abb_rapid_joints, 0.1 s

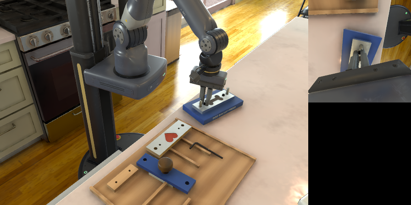R joints 19 31 100 0 49 -111, 436 -126 51, 0 1 -100, -100 -4 0, 9. Torso joints 529. Base. Camera 630 -897 609, -37 72 -59, 89 46 0
MoveAbsJ [18.8,31.2,99.6,0.3,49.5,-111.1], vmax, fine, tool0;
g_MoveTo 9.0;
Set_torso [529.5];
Set_base [0.0,0.0,0.0];

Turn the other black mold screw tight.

MoveAbsJ [18.8,31.1,99.6,0.6,49.4,-88.5], vmax, fine, tool0;
g_MoveTo 7.8;
Set_base [-0.2,-0.2,0.0];
